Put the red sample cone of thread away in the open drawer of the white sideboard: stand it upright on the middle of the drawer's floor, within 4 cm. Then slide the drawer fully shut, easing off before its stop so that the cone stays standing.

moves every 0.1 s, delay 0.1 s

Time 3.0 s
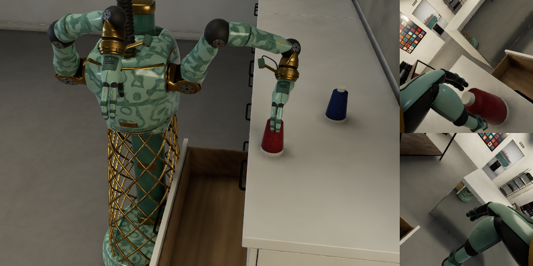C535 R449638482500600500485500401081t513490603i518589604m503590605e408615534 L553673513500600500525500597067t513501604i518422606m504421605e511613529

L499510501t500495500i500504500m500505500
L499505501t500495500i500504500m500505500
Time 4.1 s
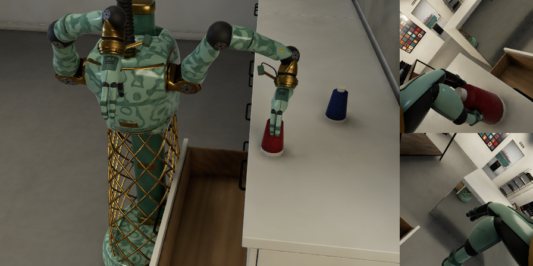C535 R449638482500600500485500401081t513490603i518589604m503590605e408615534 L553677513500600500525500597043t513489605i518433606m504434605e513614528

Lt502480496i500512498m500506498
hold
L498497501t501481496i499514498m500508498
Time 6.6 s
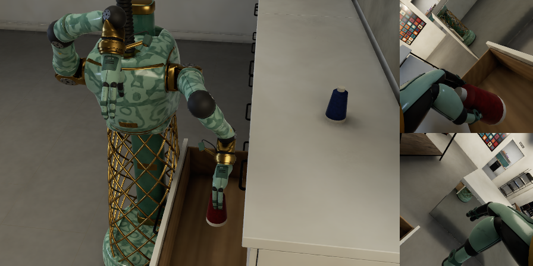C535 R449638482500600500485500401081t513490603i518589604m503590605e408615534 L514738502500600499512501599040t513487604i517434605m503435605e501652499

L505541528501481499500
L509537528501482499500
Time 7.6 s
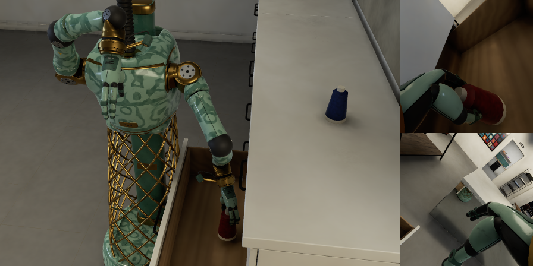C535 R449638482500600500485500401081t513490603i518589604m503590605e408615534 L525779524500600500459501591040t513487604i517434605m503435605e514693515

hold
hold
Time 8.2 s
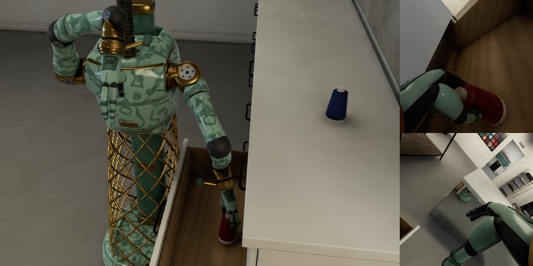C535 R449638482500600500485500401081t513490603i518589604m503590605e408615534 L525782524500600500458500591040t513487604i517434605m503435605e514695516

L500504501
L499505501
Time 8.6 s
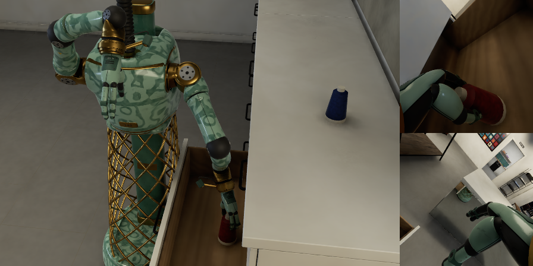C535 R449638482500600500485500401081t513490603i518589604m503590605e408615534 L525784524500600500458500591040t513487604i517434605m503435605e513697517

L500505500
L500505501
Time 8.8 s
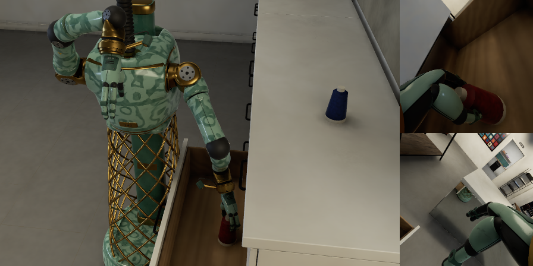C535 R449638482500600500485500401081t513490603i518589604m503590605e408615534 L526785524500600500458500591040t513487604i517434605m503435605e513697518

L499505501
L500499500
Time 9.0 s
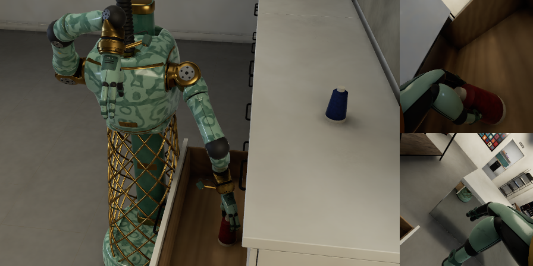C535 R449638482500600500485500401081t513490603i518589604m503590605e408615534 L526785524500600499458501591040t513487604i517434605m503435605e513698518

L500499501
hold
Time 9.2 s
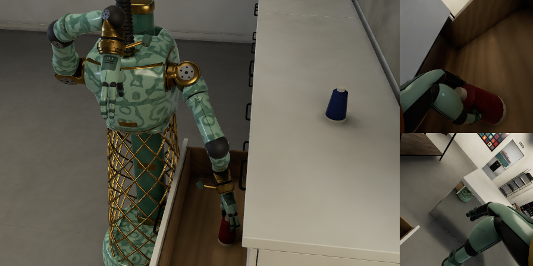C535 R449638482500600500485500401081t513490603i518589604m503590605e409615534 L526785524500600500458500591040t512487604i517434605m503435605e513698518

hold
hold
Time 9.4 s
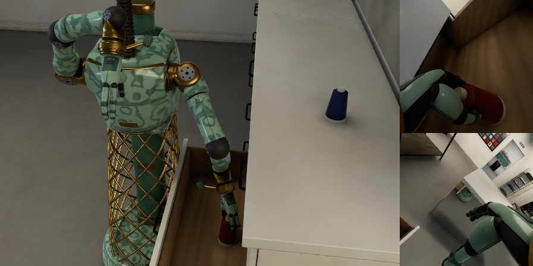C535 R449638482500600500485500401081t513490603i518589604m503590605e409615534 L526785524500600500458500591040t512487604i517434605m503435605e513698518

hold
Lt501488498i500508499m501504499
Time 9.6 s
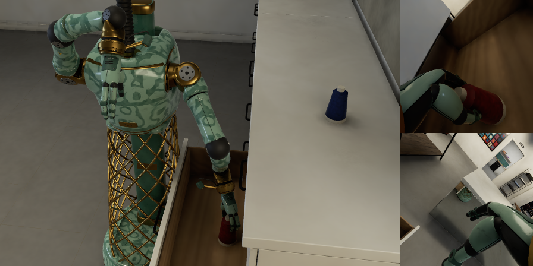C535 R449638482500600500485500401081t513490603i518589604m503590605e408615534 L526785524500600500458500591041t513488604i518434605m503435605e513698518

Lt500498500i500501500m500501500
Lt500501500i500499500m500499500
Lt500502500i500497500m500497500
Lt500503500i500496500m500496500
Lt500506500i500494500m500493500
Lt500513500i500487500m500486500
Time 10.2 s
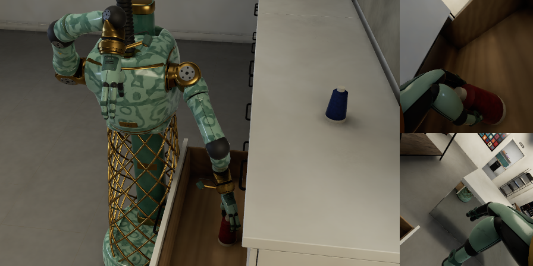C535 R449638482500600500485500401081t513490603i518589604m503590605e408615534 L526785524500600500458500591046t512490604i518431605m503432605e513698518

Lt500518499i500484499m500480499
Lt500516499m500484500
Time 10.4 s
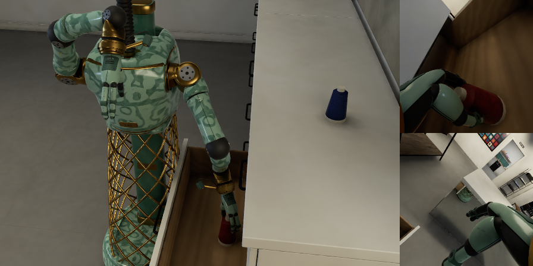C535 R449638482500600500485500401081t513490603i518589604m503590605e408615534 L526785524500600500458500591057t512495604i518425606m503426606e513698518

Li500493499
Li500496499
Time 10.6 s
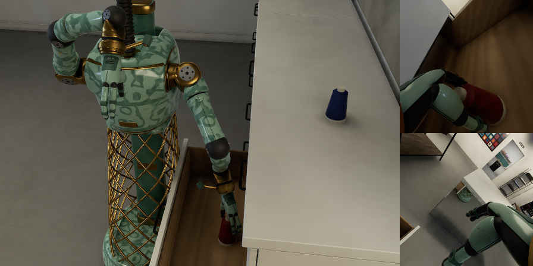C535 R449638482500600500485500401081t513490603i518589604m503590605e408615534 L526785524500600500458500591081t512507604i518415605m503413605e513698518

hold
hold
hold
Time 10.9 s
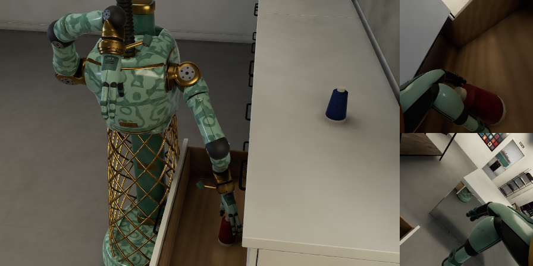C535 R449638482500600500485500401081t513490603i518589604m503590605e408615534 L526785524500600500458500591081t512511603i518411604m503410606e513698518

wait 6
L499496500
L498487500
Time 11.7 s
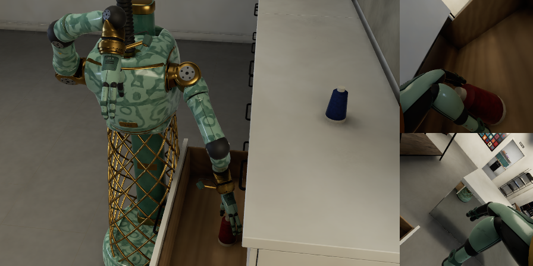C535 R449638482500600500485500401081t513490603i518589604m503590605e408615534 L526785524500600500458500591081t512511603i518411604m503410606e513698518

L495477501500500499500
L491467501
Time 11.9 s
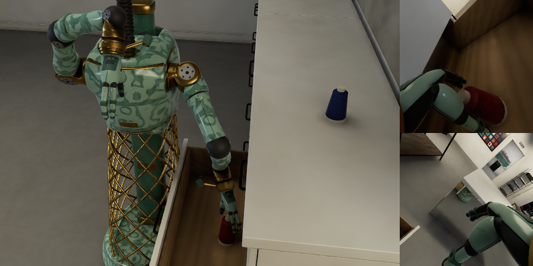C535 R449638482500600500485500401081t513490603i518589604m503590605e408615534 L525781524500600500458500591081t512511603i518411604m503410606e514696517

L483462500500500498500
L470463498499500496500
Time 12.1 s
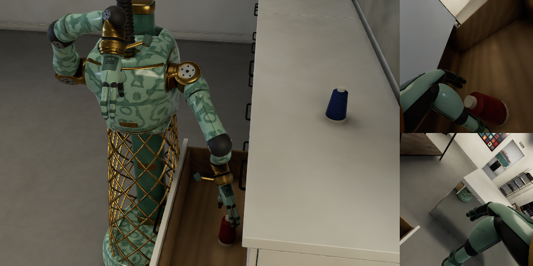C535 R449638482500600500485500401081t513490603i518589604m503590605e408615534 L523774524501600500458501591081t512511603i518411604m503410606e514692513

L458469496499500494500
L451478495500500493500
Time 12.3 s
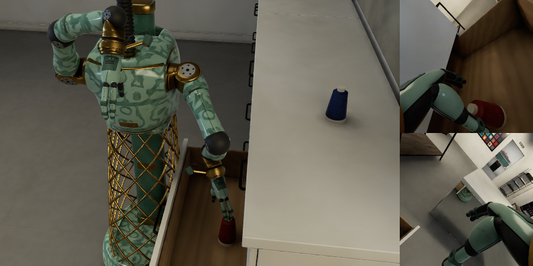C535 R449638482500600500485500401081t513490603i518589604m503590605e408615534 L516766523505600499457503590081t512511603i518411604m503410606e512687509

L447484493502500491500
L446486490504501489500
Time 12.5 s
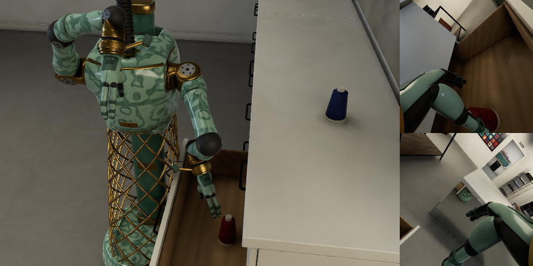C535 R449638482500600500485500401081t513490603i518589604m503590605e408615534 L505761522511599500457505590081t512511603i518411604m503410606e506686506

L446486489507501489500
L446486492509501488500
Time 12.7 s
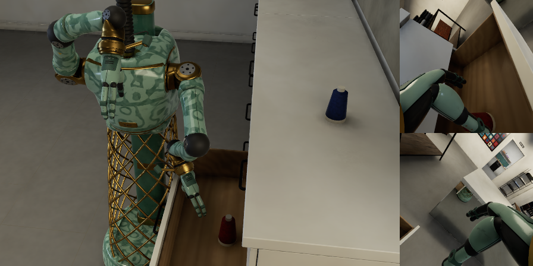C535 R449638482500600500485500401081t513490603i518589604m503590605e408615534 L493758520520598504458505591081t512511603i518411604m503410606e497685504

L446490498511502489500
L447498506513502491500
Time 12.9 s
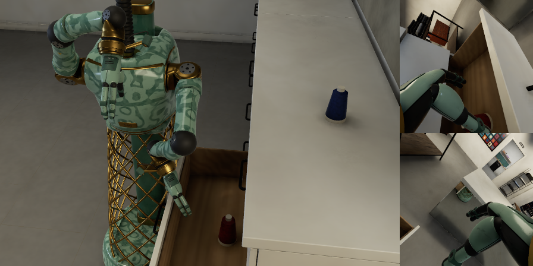C535 R449638482500600500485500401081t513490603i518589604m503590605e409615534 L482755518529595511459502591081t512511603i518411604m503410606e488682503

L449507513513502492500e465510513
L452515517512502493500e466517519
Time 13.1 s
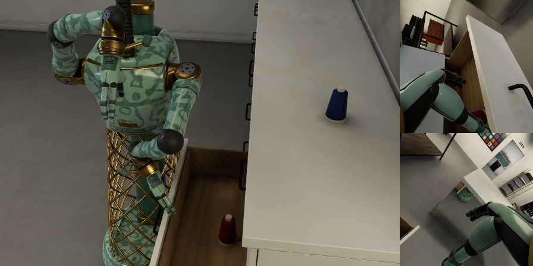C535 R449638482500600500485500401081t513490603i518589604m503590605e409615534 L470755520536591520461496592081t512511603i518411604m503410606e480681504

L462520516512502494500e471518521
L477521512511503495500
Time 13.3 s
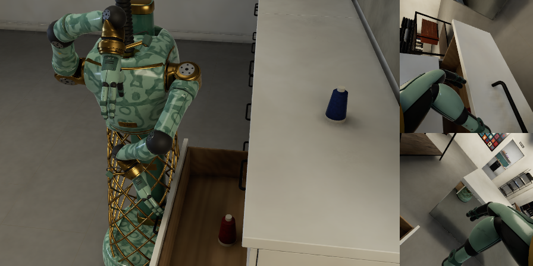C535 R449638482500600500485500401081t513490603i518589604m503590605e409615534 L460759524542587528461489592081t512511603i518411604m503410606e472685508

L492520507510503497500
L502516503507502498500
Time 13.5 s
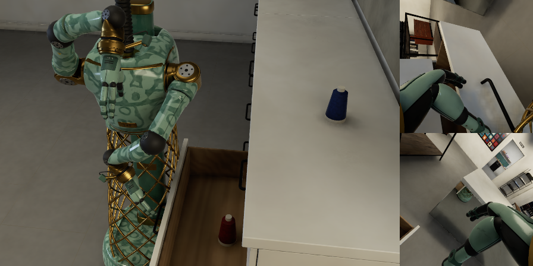C535 R449638482500600500485500401081t513490603i518589604m503590605e409615534 L456763527546582534463483591081t512511603i518411604m503410606e467689513

L506510501504501499500
L504505500
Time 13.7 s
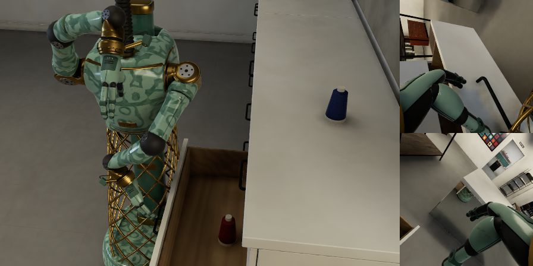C535 R449638482500600500485500401081t513490603i518589604m503590605e409615534 L457766527548579537464479591081t512511603i518411604m503410606e467691514

L501501500500500500500
hold
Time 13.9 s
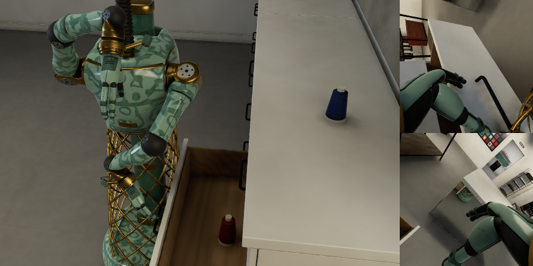C535 R449638482500600500485500401081t513490603i518589604m503590605e409615534 L458767527548579538464478591081t512511603i518411604m503410606e467691514

hold
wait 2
L506500500
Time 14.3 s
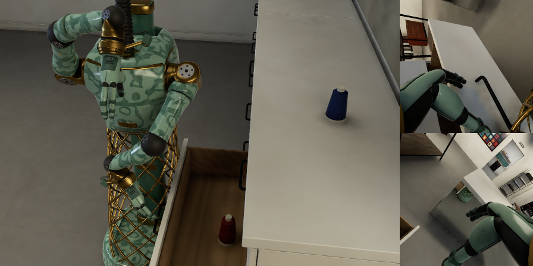C535 R449638482500600500485500401081t513490603i518589604m503590605e409615534 L458767527548579538464478591081t512511603i518411604m503410606e467691514

L511500499500500499500
L516501498500499499500
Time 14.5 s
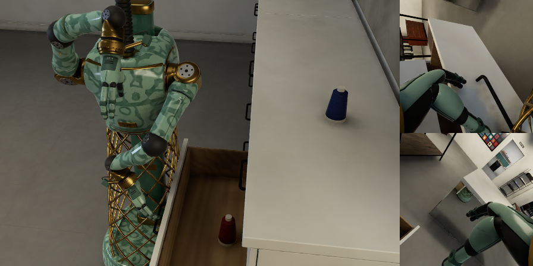C535 R449638482500600500485500401081t513490603i518589604m503590605e409615534 L459767527548579538464479591081t512511603i518411604m503410606e468691514

L520501497500499499500
L525500497500499498500
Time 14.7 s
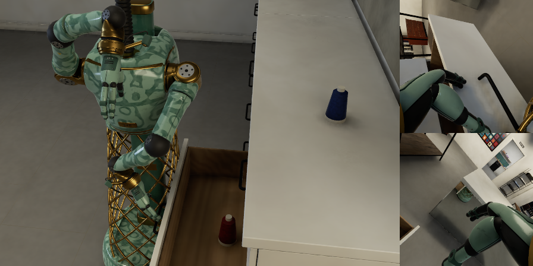C535 R449638482500600500485500401081t513490603i518589604m503590605e409615534 L463767526548579538463479590081t512511603i518411604m505412606e470691513

L529501496500498498500
L535501496499498497500m498497499
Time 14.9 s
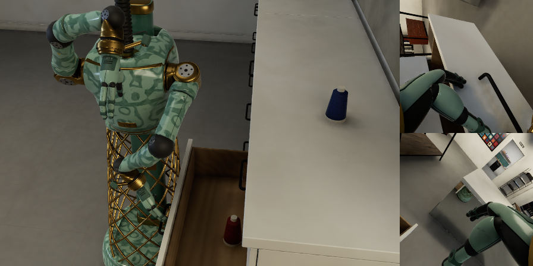C535 R448638482500600500485500401081t513490603i518589604m503590605e409615534 L468767525549578538462479590081t512511603i518411604m505413606e473690511

L539501495499498497500m498496499
L541501494500498497500m497496499
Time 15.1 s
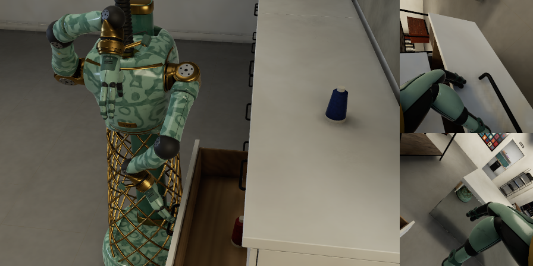C535 R449638482500600500485500401081t513490603i518589604m503590605e409615534 L476767524550578538461480590081t512511603i518411604m505413606e477690509

L542500494500498497500m496495499
L543500494499498497500
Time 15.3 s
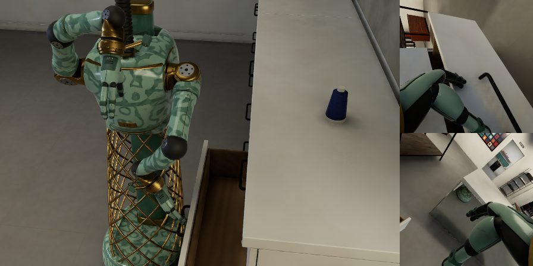C535 R449638482500600500485500401081t513490603i518589604m503590605e409615534 L484767523550577539460481589081t512511603i518411604m505413605e482688507

L543501494499498497500m496495499e529496497
L543501494499498496500m496495499
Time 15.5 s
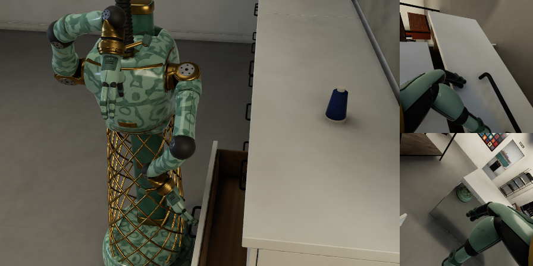C535 R449638482500600500485500401081t513490603i518589604m503590605e409615534 L494768521551576540458482589081t512511603i518411604m504412605e488687505

L543500495499498496500
L541500494499498497500m496495499
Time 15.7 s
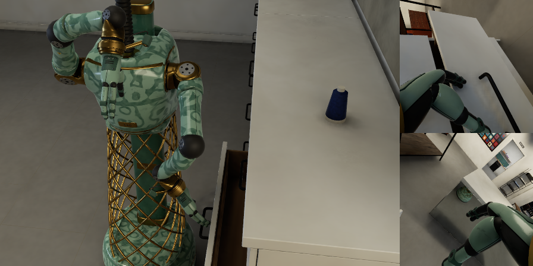C535 R449638482500600500485500401081t513490603i518589604m503590605e409615534 L503768520552575540457483589081t512511603i518411604m504411605e494686505

L539500494499498497500
L535500495499498497500
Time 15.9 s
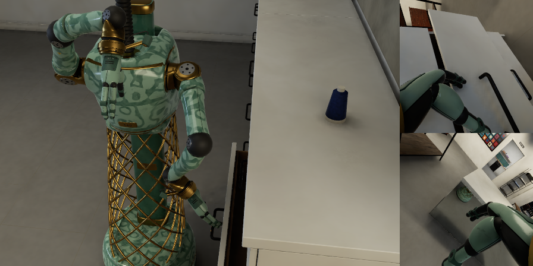C535 R449638482500600500485500401081t513490603i518589604m503590605e409615534 L512768518553575541455484588081t512511603i518411604m503411605e500684504

L530500496499498497500m497495499
L523499497m498496500
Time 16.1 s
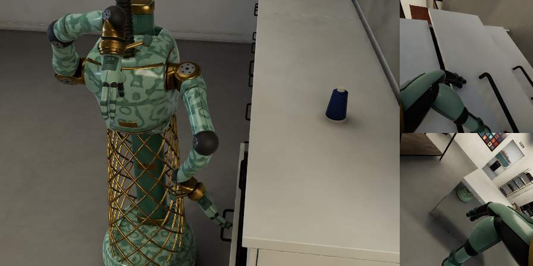C535 R449638482500600500485500401081t513490603i518589604m503590605e409615534 L519768517554574541454485587081t512511603i518411604m502410605e504683505

L517499498
L511500499
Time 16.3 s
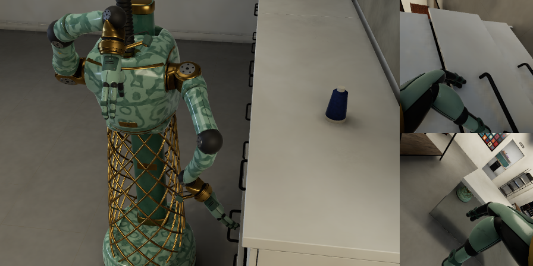C535 R449638482500600500485500401081t513490603i518589604m503590605e409615534 L524768517554573541453485587081t512511603i518411604m502409605e507682505

L507500499500499498500m499497499
hold
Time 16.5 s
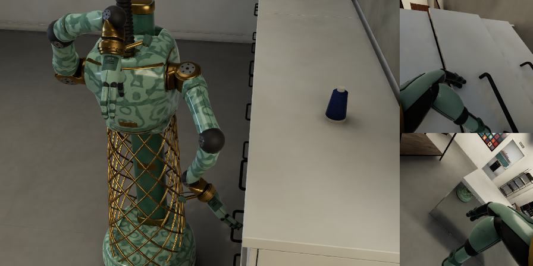C535 R449638482500600500485500401081t513490603i518589604m503590605e408615534 L526768516554573541453486587081t512511603i518411604m502409605e508682505

L501500501m500497499
L500499501499500500500
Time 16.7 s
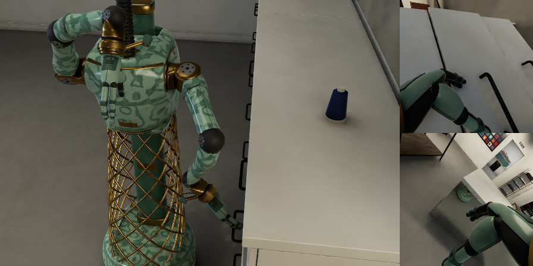C535 R449638482500600500485500401081t513490603i518589604m503590605e408615534 L526768516555573542452486587081t512511603i518411604m502409605e508682505

hold
L500500501m500498500
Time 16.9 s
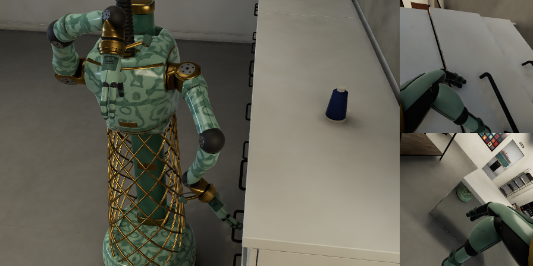C535 R449638482500600500485500401081t513490603i518589604m503590605e408615534 L526768516555573541453486587081t512511603i518411604m503409605e508682505

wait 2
L501500501m500499500
hold
L502500501m500499500
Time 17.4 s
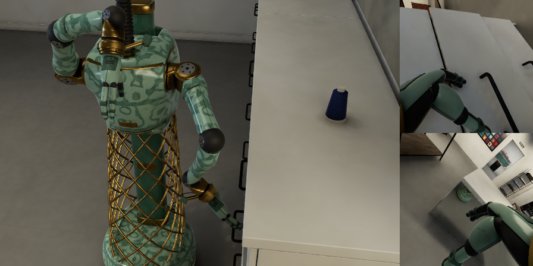C535 R449638482500600500485500401081t513490603i518589604m503590605e408615534 L527768516555573541453487587081t512511603i518411604m503409605e508682505

hold
L502500500
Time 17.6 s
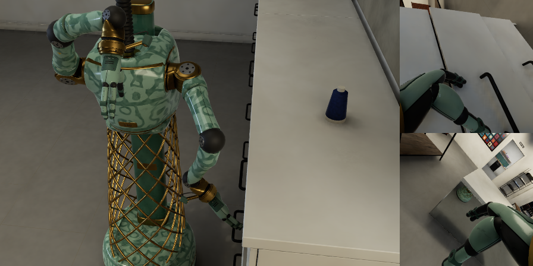C535 R449638482500600500485500401081t513490603i518589604m503590605e409615534 L527768516555573541453487587081t512511603i518411604m504410605e508682505

L502500500
L502500501
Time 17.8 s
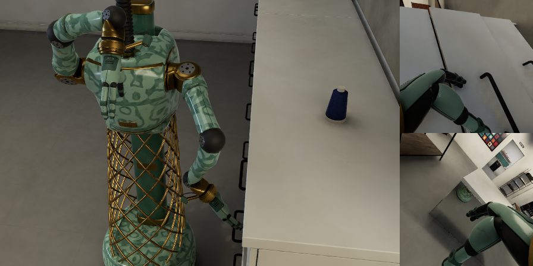C535 R449638482500600500485500401081t513490603i518589604m503590605e409615534 L527768516555573541453487587081t512511603i518411604m504410605e509682505

L502500501
L502500501
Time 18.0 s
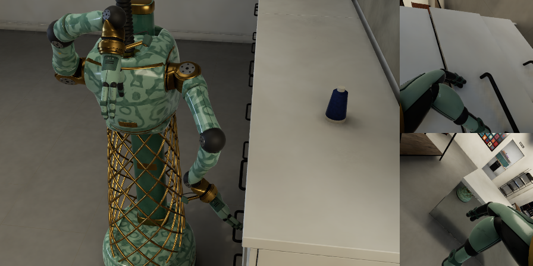C535 R449638482500600500485500401081t513490603i518589604m503590605e409615534 L528768516555573541453487587081t512511603i518411604m504410605e509682505

L502500501
L502500501
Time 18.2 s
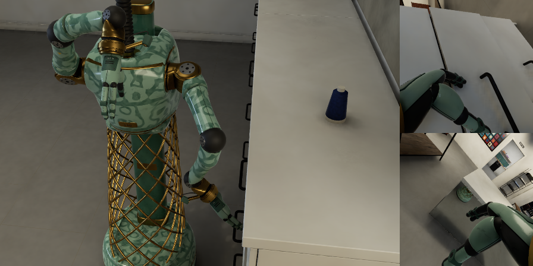C535 R449638482500600500485500401081t513490603i518589604m503590605e409615534 L528768516555573541453487587081t512511603i518411604m504410605e509682505

L502500501
L502500501
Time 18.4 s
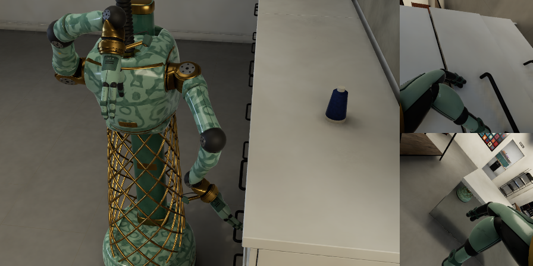C535 R449638482500600500485500401081t513490603i518589604m503590605e409615534 L528768516555573541453487587081t512511603i518411604m504410605e509682506

L502500501m498498499
L503500501
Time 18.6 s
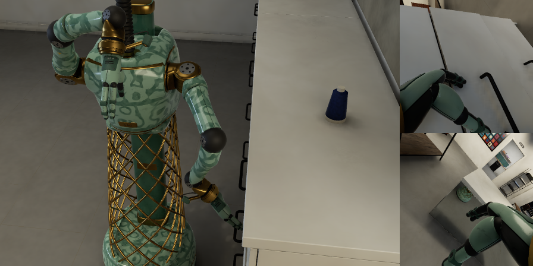C535 R449638482500600500485500401081t513490603i518589604m503590605e409615534 L528768516555573541453487587081t512511603i518411604m504410605e509681506

hold
L502499501m498498500
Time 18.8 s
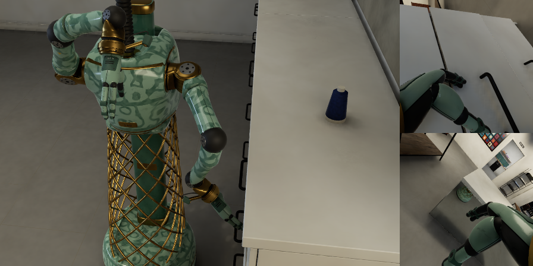C535 R449638482500600500485500401081t513490603i518589604m503590605e409615534 L529768516555573541453487587081t512511603i518411604m504410605e510681506

L502499501
L502499501
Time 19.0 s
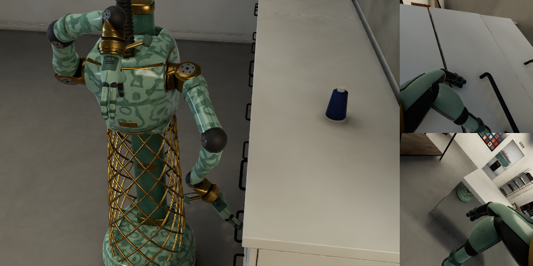C535 R449638482500600500485500401081t513490603i518589604m503590605e409615534 L529768516555573541453486587081t512511603i518411604m504410605e510681506

L502500501
L502500501
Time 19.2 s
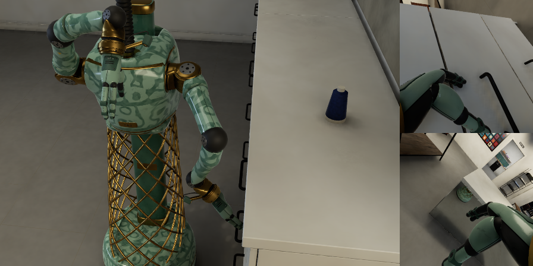C535 R449638482500600500485500401081t513490603i518589604m503590605e408615534 L530768516555573541453486587081t512511603i518411604m504410605e510681506

L502500501
L503500501
